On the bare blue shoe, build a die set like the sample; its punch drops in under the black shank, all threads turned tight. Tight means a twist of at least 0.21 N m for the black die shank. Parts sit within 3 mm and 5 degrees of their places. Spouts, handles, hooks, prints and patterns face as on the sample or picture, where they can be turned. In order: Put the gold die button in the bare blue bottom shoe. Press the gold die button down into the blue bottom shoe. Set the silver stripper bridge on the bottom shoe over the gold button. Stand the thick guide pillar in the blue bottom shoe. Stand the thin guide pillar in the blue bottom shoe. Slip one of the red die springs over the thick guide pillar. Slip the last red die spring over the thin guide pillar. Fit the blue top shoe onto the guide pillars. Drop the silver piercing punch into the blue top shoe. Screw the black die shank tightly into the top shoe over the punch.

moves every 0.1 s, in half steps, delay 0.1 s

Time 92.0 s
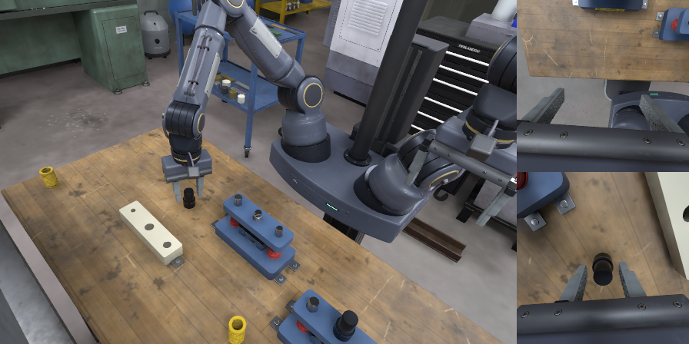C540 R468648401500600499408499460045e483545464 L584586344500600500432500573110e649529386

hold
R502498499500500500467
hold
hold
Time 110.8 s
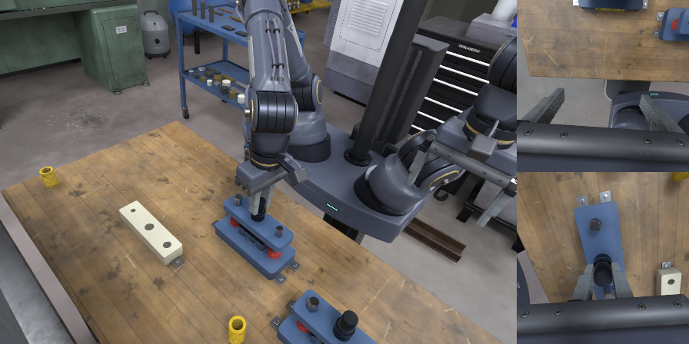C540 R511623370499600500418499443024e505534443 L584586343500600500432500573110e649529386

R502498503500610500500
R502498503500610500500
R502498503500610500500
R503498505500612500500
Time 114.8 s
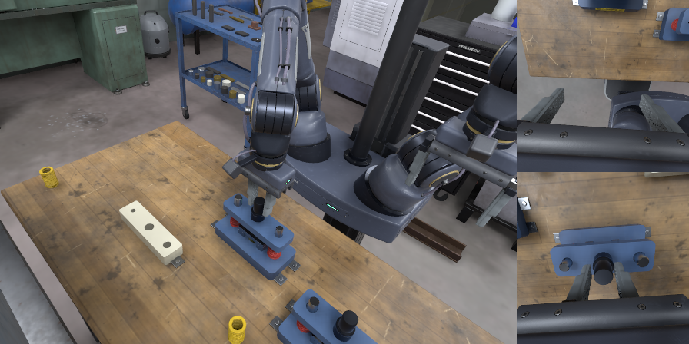C540 R511623370499600500415499553033e515531441 L584586343500600500432500573110e649529386

R501498502500388500500
R501498502500390500500
R501500502500388500500
R499500503500390500500
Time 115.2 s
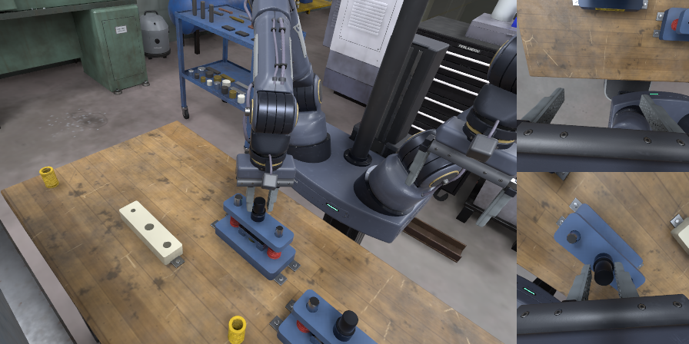C540 R511623370499600500402499482033e510532442 L584586343500600500432500573110e649529386

R499498503500390500500
R501498502500388500500
R501500502500388500500
R502500503500388500500
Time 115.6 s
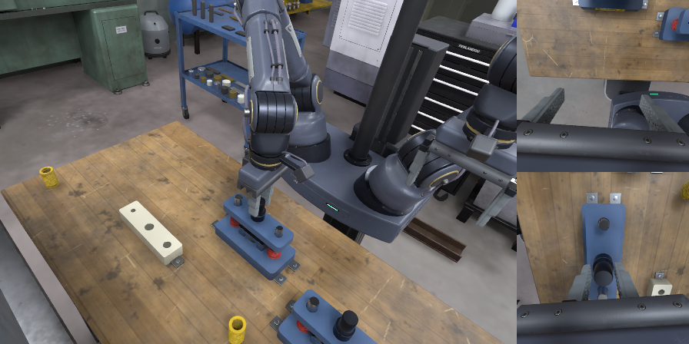C540 R511623370500600500446500416033e504535443 L584586343500600500432500573110e649529386

R500500504500390500500
R499498503498390501500
R501498502498388501500
R501498502500418500500
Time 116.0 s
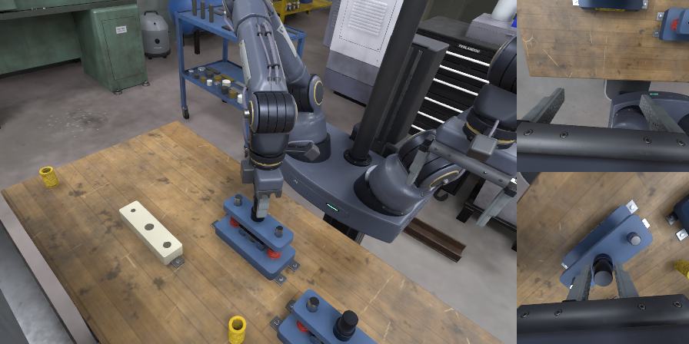C540 R511623370500600499527499404033e498538443 L584586343500600500432500573110e649529386

R501500502500464500500
R501500502500492500500
hold
R499498503500500500467
hold
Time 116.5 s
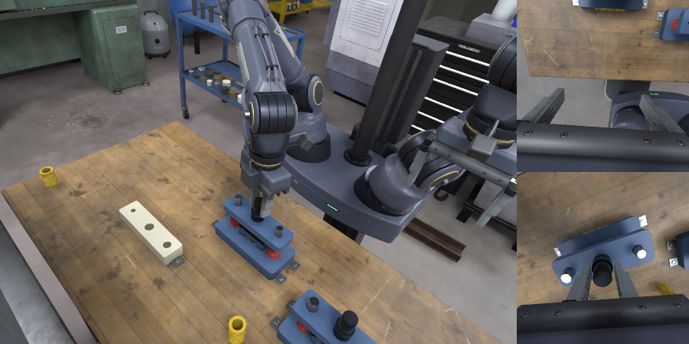C540 R511623370500600500551500414033e496540443 L584586343500600500432500573110e649529386

hold
hold
hold
R502498503500530500500
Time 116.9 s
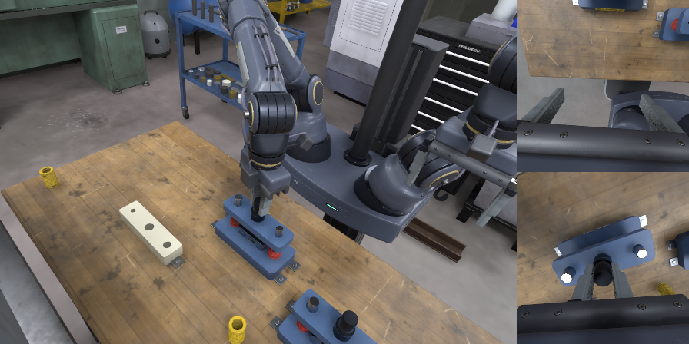C540 R511623370500600500552500414024e496540443 L584586343500600500432500573110e649529386

R501498502500574500500
R501498502500602500500
R501498502500612500500
R502498503500610500500
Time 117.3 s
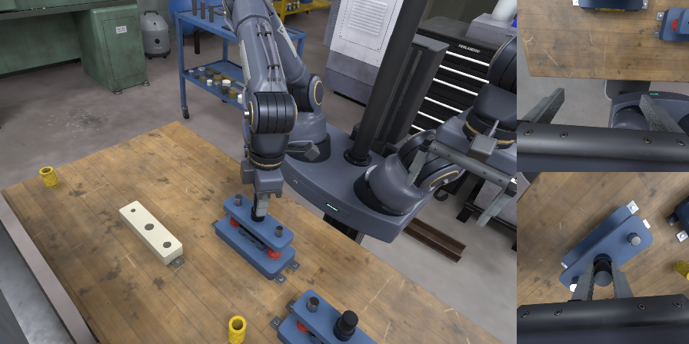C540 R511623370500600500497500400024e501537443 L584586344500600500432500573110e649529386

R502498503500610500500
R502498503500612500500
R502498503500612500500
R502498503500610500500
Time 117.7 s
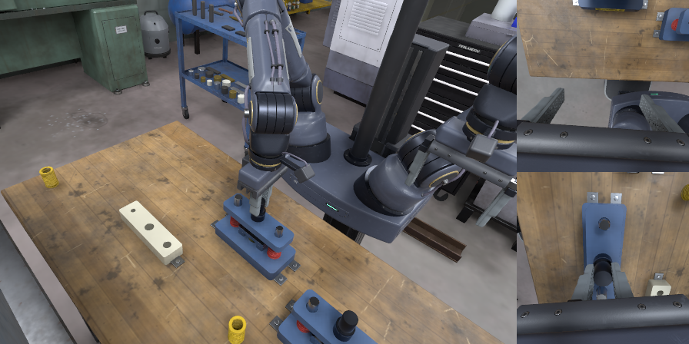C540 R511623370500600500431500427024e505534442 L584586343500600500432500573110e649529386

R502498503500614500500
R502498503500610500500
R502498503500610500500
R502498503500612500500
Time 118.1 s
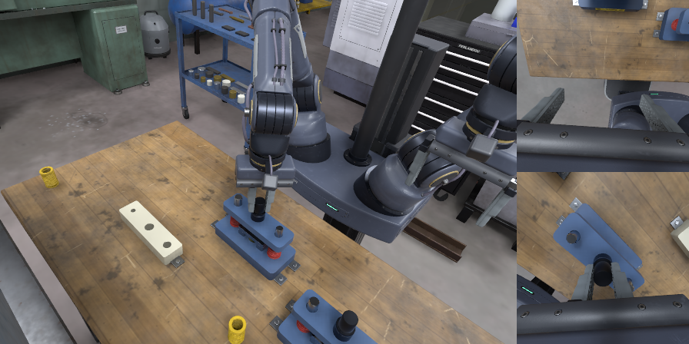C540 R510623370499600500400499501024e511532441 L584586343500600500432500573110e649529386

R502498503500612500500
R502498503500610500500
R502498503500612500500
R502498503500612500500
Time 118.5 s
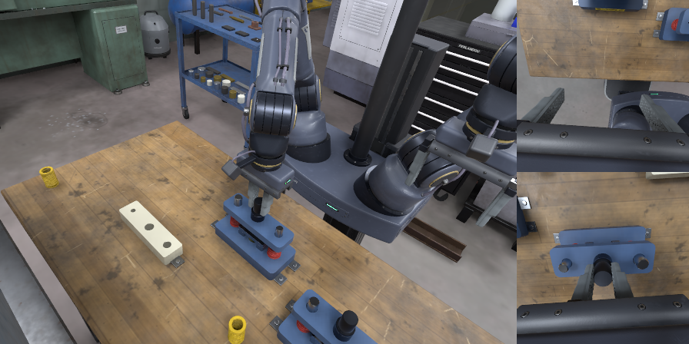C540 R510624370500600500442499582024e519530440 L584586343500600500432500573110e649529386

R504498502500610500500
R504498502500610500500
R504498502500610500500
R504498502500612500500
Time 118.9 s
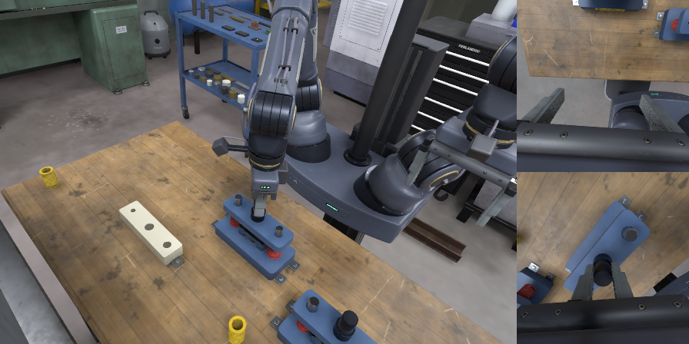C540 R510624370500600501510499599024e524529438 L584586343500600500432500573110e649529386

R504498502500612500500
R504498502500612500500
R504498502500612500500
R504498502500612500500
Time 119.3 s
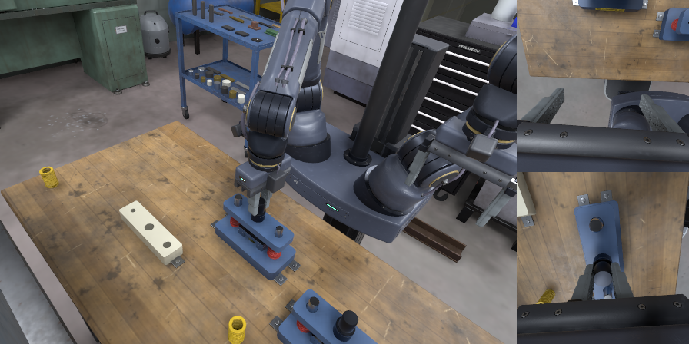C540 R510624370500600501581499559024e532528436 L584586343500600500432500573110e649529386

R504498502500612500500
R504498502500582500500
R503498501500538500500
hold
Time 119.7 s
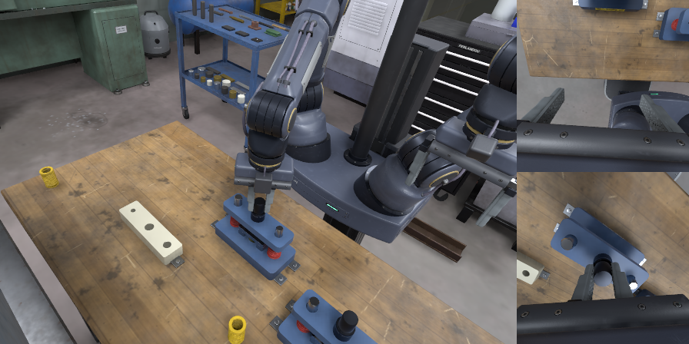C540 R511624370500600500599500485024e539529434 L584586343500600500432500573110e649529386

hold
R503498501500498500510
R503498501500498500509
hold
hold
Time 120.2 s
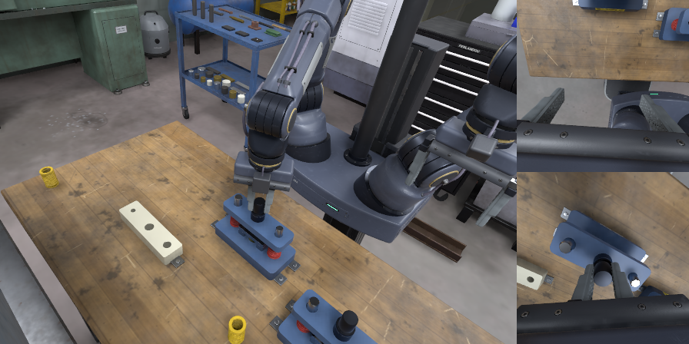C540 R511624370500600500599500483024e539529433 L584586344500600500432500573110e649529386

hold
hold
R500500504500488500500
R500500504500452500500
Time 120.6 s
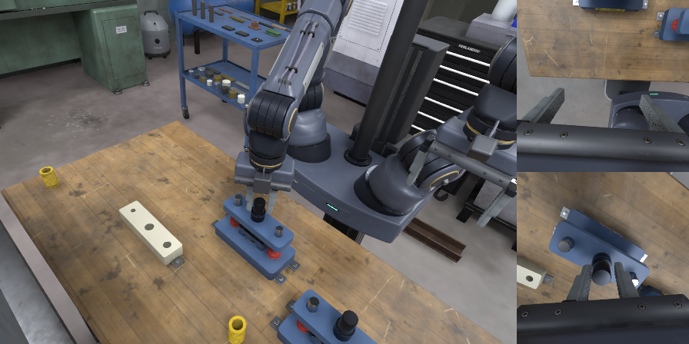C540 R511624370500600500599500484033e540529433 L584586343500600500432500573110e649529386

R500498504500414500500
R499498503500396500500
R499498503500396500500
R500498504500394500500
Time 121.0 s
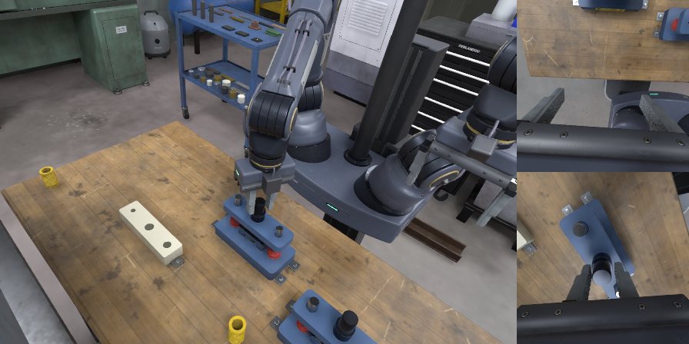C540 R511624370500600501589499545033e534529435 L584586343500600500432500573110e649529386

R500498504500394500500
R499500503500394500500
R499498503500394500500
R501498502500396500500
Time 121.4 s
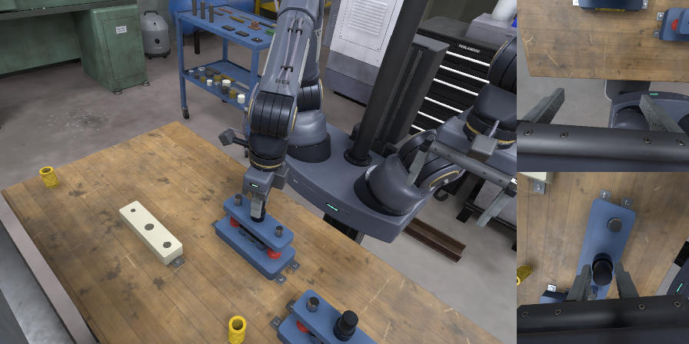C540 R511624370500600501521499598033e525529438 L584586343500600500432500573110e649529386

R502498503500396500500
R500500504500394500500
R499500503500394500500
R501498502500396500500
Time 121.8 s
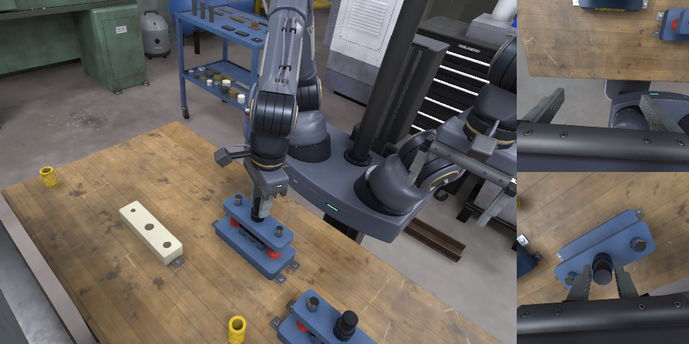C540 R511624370499600501454499589033e521529439 L584586343500600500432500573110e649529386

R501498502500394500500
R499498503500394500500
R499498503500394500500
R501498502500396500500
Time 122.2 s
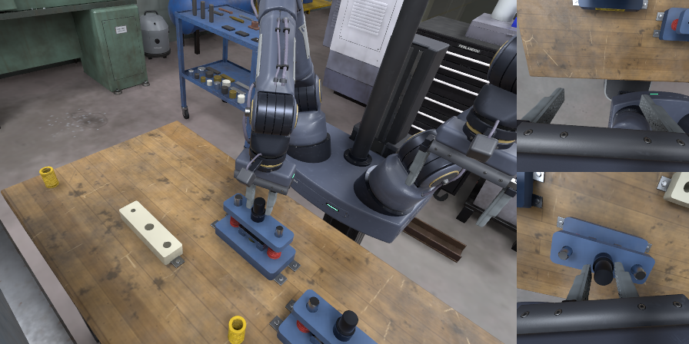C540 R511624370499600500402499520033e513531441 L584586343500600500432500573110e649529386

R501500502500396500500
R499500503500394500500
R499500503500394500500
R501498502500394500500
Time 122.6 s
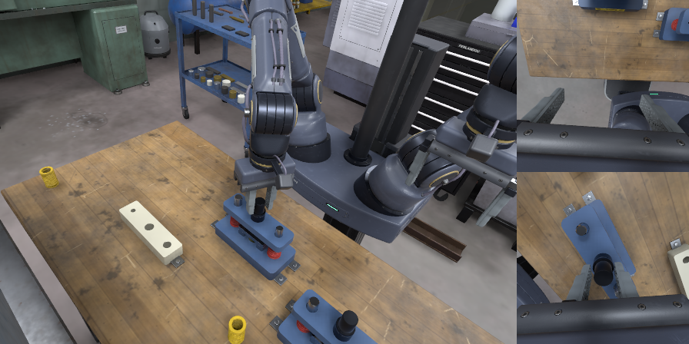C540 R511624370500600500411500454033e508533442 L584586343500600500432500573110e649529386

R501498502500394500500
R501498502498396501500
R502500503498394501500
R500500504500394500500
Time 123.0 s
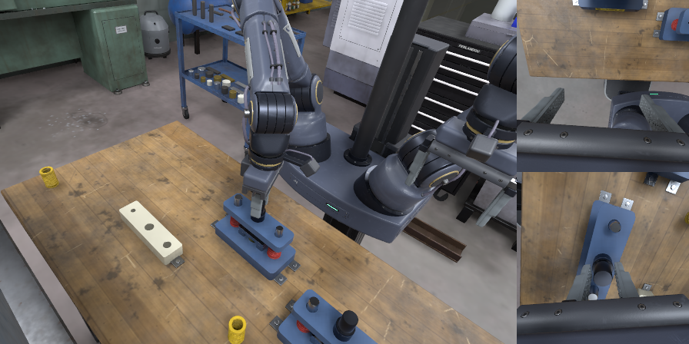C540 R511623370500600499470499405033e503536443 L584586343500600500432500573110e649529386

R499500503500404500500
R501498502500444500500
R501498502500480500500
hold
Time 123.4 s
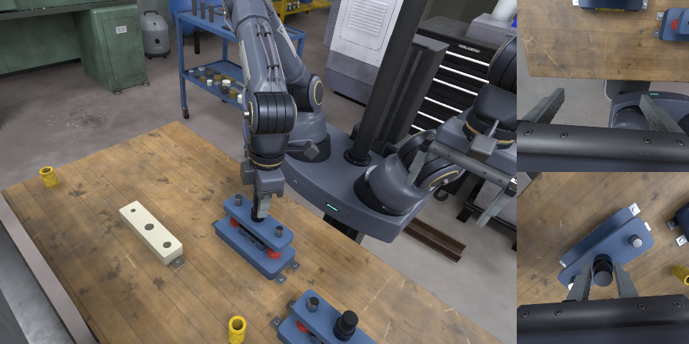C540 R511624370500600500525499403033e498538443 L584586343500600500432500573110e649529386

R499500503500500500500
hold
R502498503500500500467
hold
R501498502
hold
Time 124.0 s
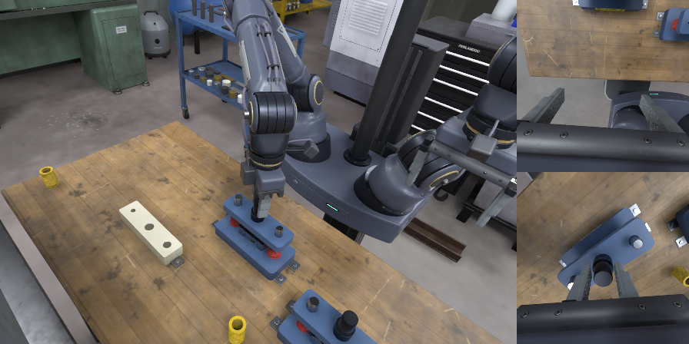C540 R511623370500600500525500403033e498538443 L584586343500600500432500573110e649529386

hold
hold
R499500503500510500500
R499500503500546500500
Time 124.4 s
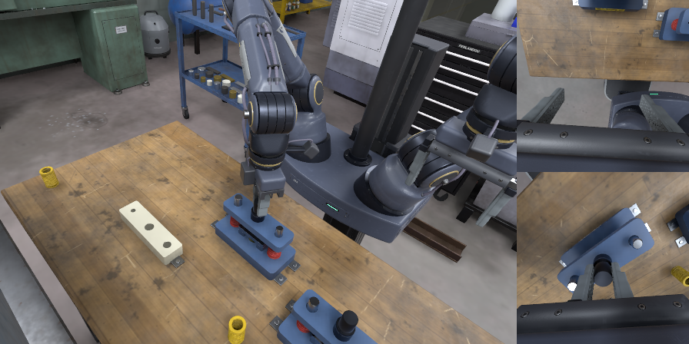C540 R511623370501600500524500403024e498538443 L584586344500600500432500573110e649529386

R499500503500584500500
R499500503500600500500
R499500503500602500500
R499500503500602500500
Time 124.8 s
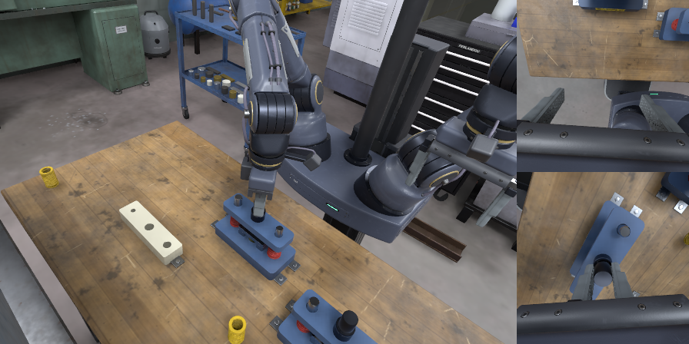C540 R511624370500600499474500403024e502536443 L584586343500600500432500573110e649529386

R500500504500604500500
R500500504500600500500
R500500504500602500500
R500500504500602500500
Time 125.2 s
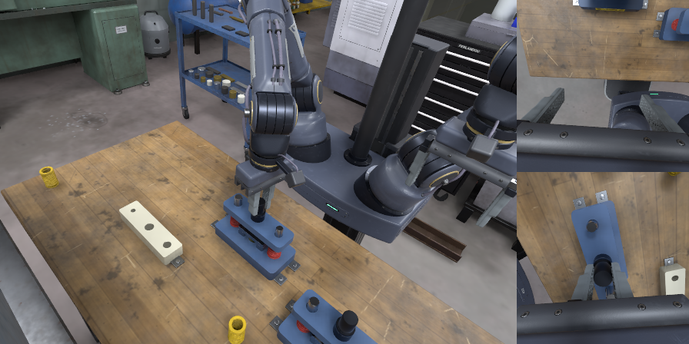C540 R511624370500600500414499448024e508533442 L584586343500600500432500573110e649529386

R501500506500600500500
R501500506500604500500
R503500505500602500500
R503500505500602500500
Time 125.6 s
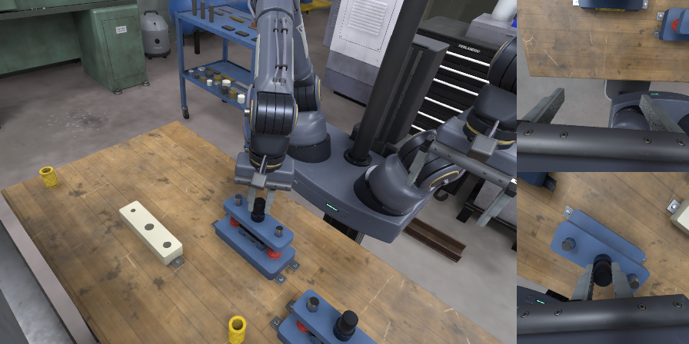C540 R510624370499600500402499522024e513531441 L584586343500600500432500573110e649529386

R503500505500600500500
R503500505502600499500
R503500505501604497500
R505500504500604500500
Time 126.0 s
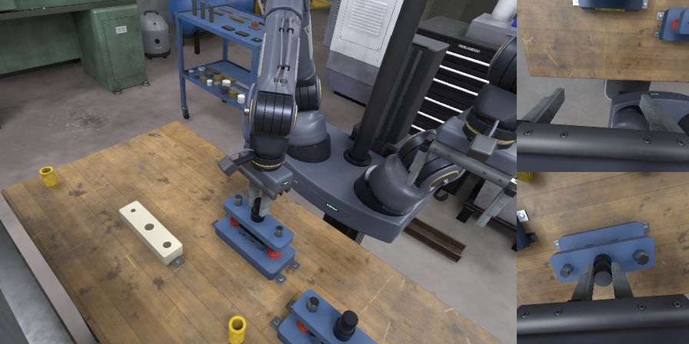C540 R510624370499600500444499583024e519530440 L584586343500600500432500573110e649529386

R505500504500602500500
R505500504500600500500
R505500504500600500500
R505500501500596500500
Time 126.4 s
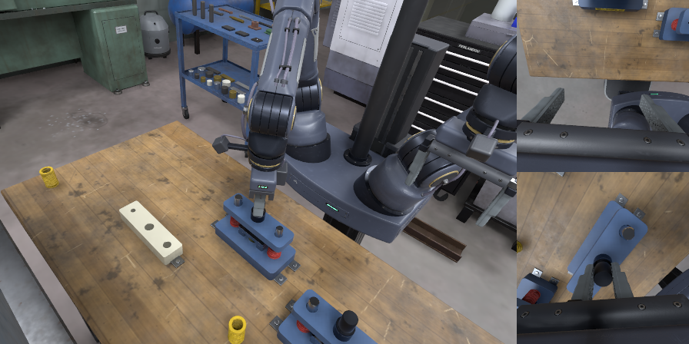C540 R510624370500600501526500596024e527529438 L584586343500600500432500573110e649529386

R505500501500590500500
R505500501500578500500
R505500501500564500500
R505500501500552500500
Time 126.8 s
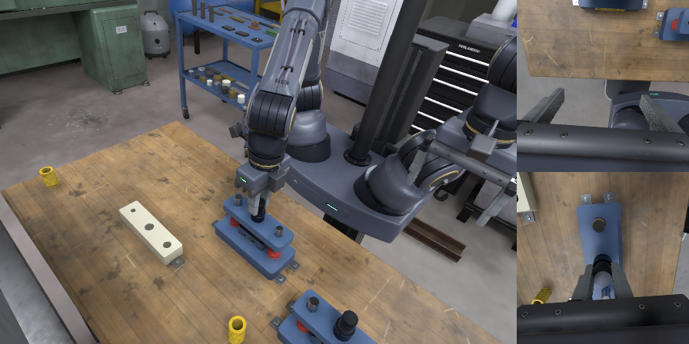C540 R510624370500600501575499566024e531528436 L584586344500600500432500573110e649529386

R504500500500546500500
R504500500500540500500
R504500502499536498500
R502500503499534498500
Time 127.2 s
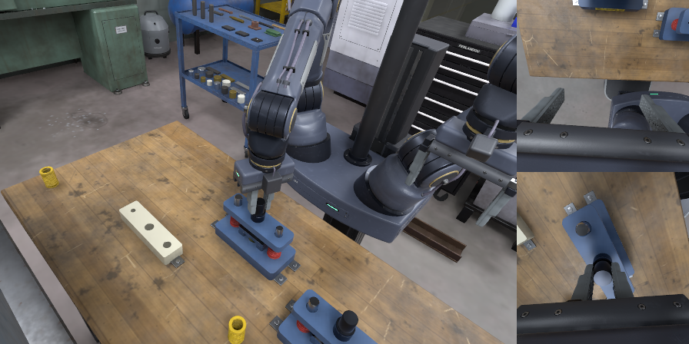C540 R511624370500600501593500537024e535529435 L584586343500600500432500573110e649529386

R502500503500534500500
R502500503502536499500
R502500503500536500500
R503500505500536500500
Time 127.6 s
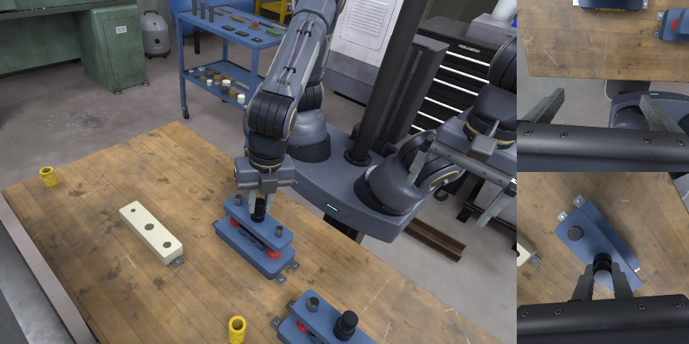C540 R510624370500600500599500512024e537529434 L584586343500600500432500573110e649529386

R503500505500534500500
R502500503501532497500
R504500502501528497500e516504491
R504500502500518500500
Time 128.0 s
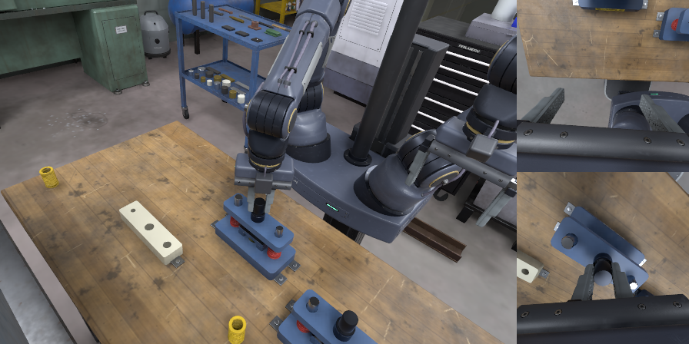C540 R510624370501600500599499489024e540529433 L584586343500600500432500573110e649529386

hold
hold
R499498503500500500500
hold
hold
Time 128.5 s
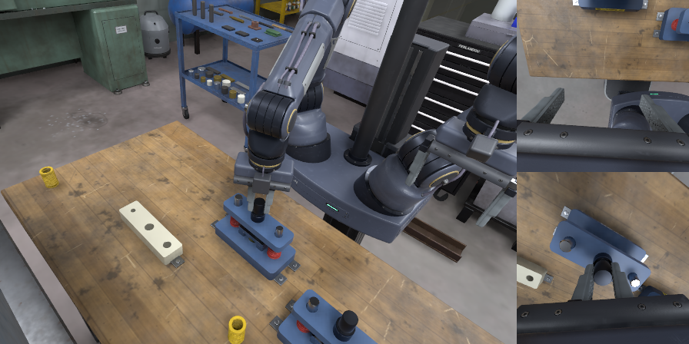C540 R510624370500600500599500484024e541529433 L584586343500600500432500573110e649529386

hold
R501498502500500500536
hold
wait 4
R500500504
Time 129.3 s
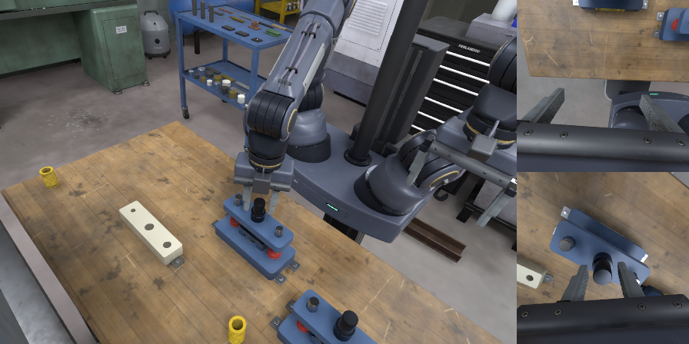C540 R511624370500600500599500484049e541529433 L584586343500600500432500573110e649529386

hold
R500496504
R502482503
R502464503
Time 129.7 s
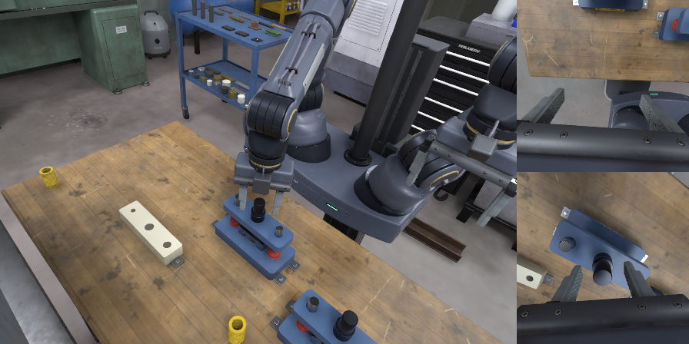C540 R511624370500600500599500484060e541529433 L584586343500600500432500573110e649529386

R501444506
R503428512
R509426532
R517436553
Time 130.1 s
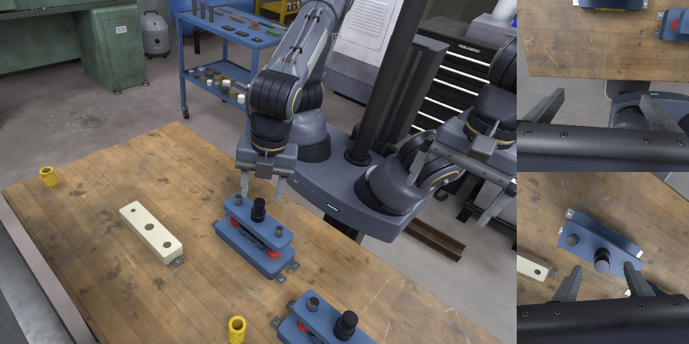C540 R511613371500600500599500484060e542527438 L584586343500600500432500573110e649529386

R522456573e519476572
R526474580e536480569
R524486572e537486559
R518492554e526492545
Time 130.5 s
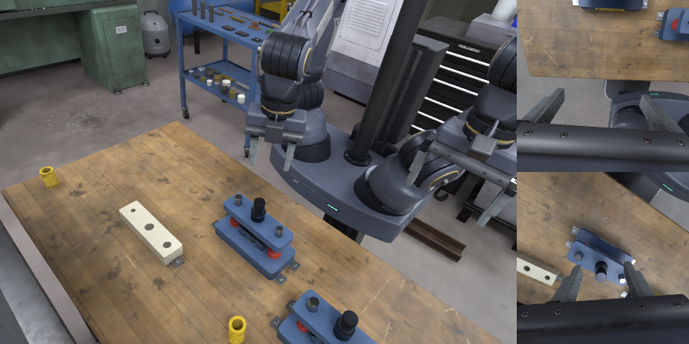C540 R516602386500600500599500484060e548521457 L584586343500600500432500573110e649529386

R508496530502500499500e513498522
Re506500506
hold
hold
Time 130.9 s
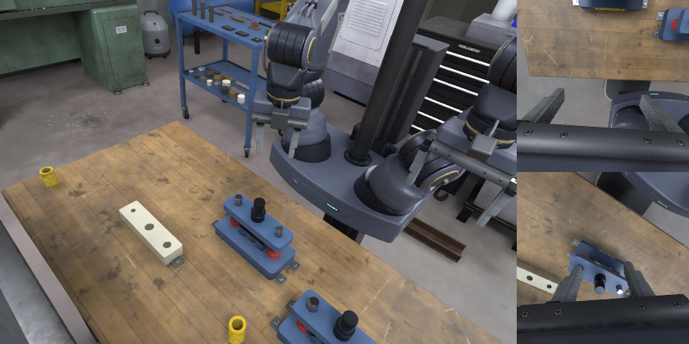C540 R518601392501600500599499484060e549520460 L584586344500600500432500573110e649529386

hold
hold
hold
hold
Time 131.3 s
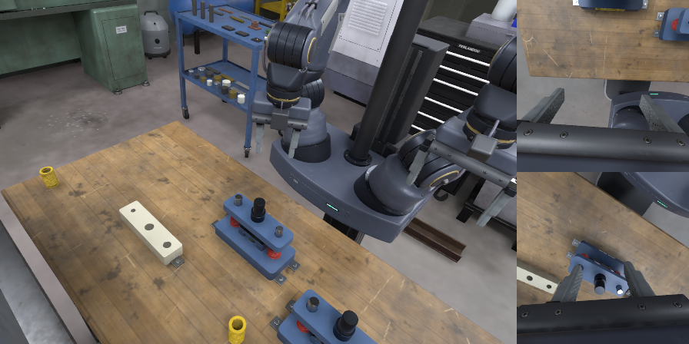C540 R518602392501600500599499484060e549520459 L584586343500600500432500573110e649529386

hold
hold
hold
hold
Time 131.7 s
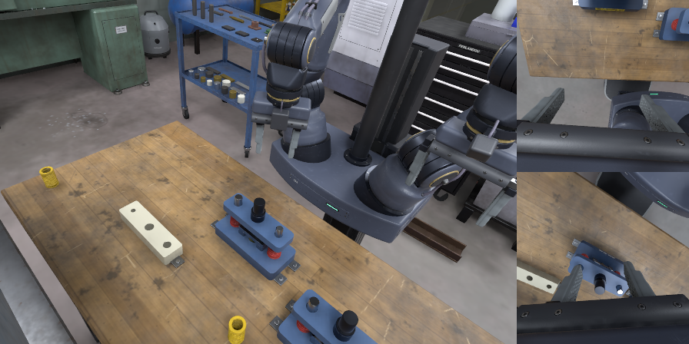C540 R518602392501600500599499484060e549520459 L584586343500600500432500573110e649529386

done
